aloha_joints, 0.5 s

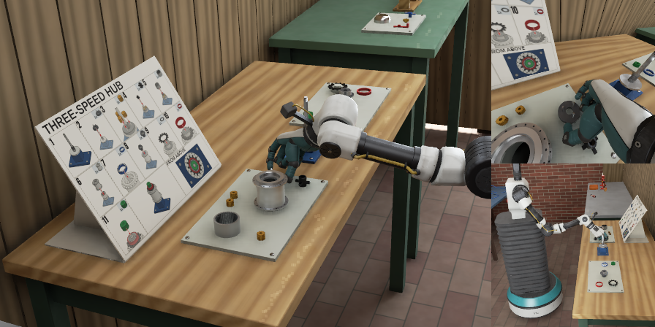R joints 29 6 80 -17 -65 73, 635 -325 23, 43 22 -87, 46 -89 0, 36, tips 15 12 113, 15 82 113, 6 44 74, -10 40 66, -21 39 60. Torso joints 307. Base. Camera 428 1012 735, 18 -88 -45, -98 -17 -6
[0.514, 0.100, 1.395, -0.295, -1.138, 1.276, 0.38, 0.015, 0.012, 0.113, 0.015, 0.082, 0.113, 0.006, 0.044, 0.074, -0.010, 0.040, 0.066, -0.021, 0.039, 0.060, 0.307, 0.000, 0.000, 0.000]

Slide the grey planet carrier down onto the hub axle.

[0.527, 0.089, 1.327, -0.313, -1.089, 1.295, 0.38, 0.015, 0.011, 0.112, 0.015, 0.082, 0.113, 0.006, 0.043, 0.074, -0.010, 0.040, 0.067, -0.021, 0.039, 0.060, 0.306, 0.000, 0.000, 0.000]
